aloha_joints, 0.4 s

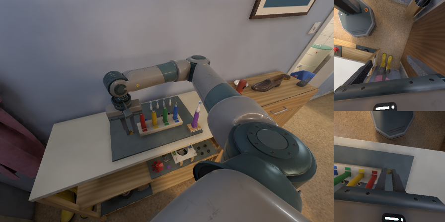R joints 83 44 -83 125 -94 94 -76, 492 -188 110, 1 1 -100, 41 91 1, 20. L joints -17 118 17 113 114 -78 29, 470 480 256, 0 0 -100, 0 100 0, 128. Torso joints 709. Base. Head -44 44. Camera 114 -55 598, 51 -50 -70, -70 -72 0
[-0.297, 2.060, 0.291, 1.975, 1.991, -1.356, 0.503, 1.00, 1.440, 0.775, -1.447, 2.182, -1.639, 1.641, -1.324, 0.15, 0.709, 0.000, 0.000, 0.000, -0.770, 0.769]

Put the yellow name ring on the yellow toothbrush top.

[-0.299, 2.061, 0.291, 1.975, 1.990, -1.354, 0.504, 1.00, 1.548, 0.967, -1.390, 2.160, -1.495, 1.712, -1.526, 0.00, 0.709, 0.000, 0.000, 0.000, -0.769, 0.769]
